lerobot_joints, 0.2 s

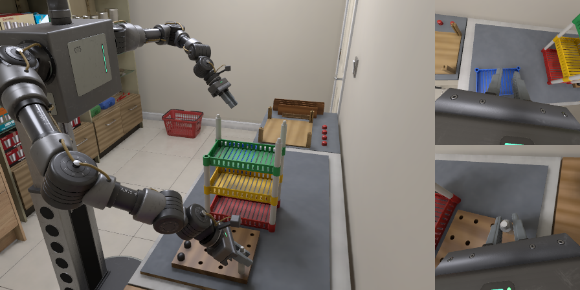R joints 56 37 -87 64 -15 -12 -101, 708 -296 82, 66 26 -71, 36 -93 0, 21. L joints 81 74 -98 121 -34 -30 -75, 545 382 292, 68 -18 -71, -26 -96 -1, 24. Torso joints 930. Base. Camera 788 -986 781, -20 87 -45, 98 22 -1
{"right_j1.pos": 55.7, "right_j2.pos": 37.1, "right_j3.pos": -86.9, "right_j4.pos": 64.4, "right_j5.pos": -15.0, "right_j6.pos": -12.0, "right_j7.pos": -100.9, "right_grip.pos": 19, "left_j1.pos": 81.1, "left_j2.pos": 73.9, "left_j3.pos": -97.6, "left_j4.pos": 121.5, "left_j5.pos": -33.7, "left_j6.pos": -29.6, "left_j7.pos": -74.7, "left_grip.pos": 21, "t1.pos": 929.8, "forward.pos": 0.0, "left.pos": 0.0, "turn_left.pos": 0.0}

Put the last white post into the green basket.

{"right_j1.pos": 55.7, "right_j2.pos": 37.1, "right_j3.pos": -86.9, "right_j4.pos": 64.4, "right_j5.pos": -15.0, "right_j6.pos": -12.1, "right_j7.pos": -100.9, "right_grip.pos": 0, "left_j1.pos": 81.1, "left_j2.pos": 73.9, "left_j3.pos": -97.6, "left_j4.pos": 121.5, "left_j5.pos": -33.7, "left_j6.pos": -29.6, "left_j7.pos": -74.7, "left_grip.pos": 21, "t1.pos": 929.8, "forward.pos": 0.0, "left.pos": 0.0, "turn_left.pos": 0.0}
